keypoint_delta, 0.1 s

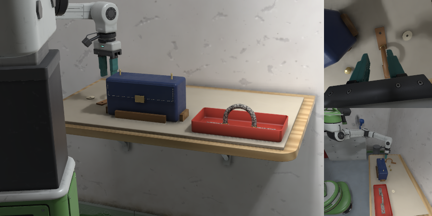R -208 472 1801, 0 100 0, -80 0 60, 40. Base. Camera 595, -1 32 95, 100 3 0

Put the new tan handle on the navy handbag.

R509493520 B500500500
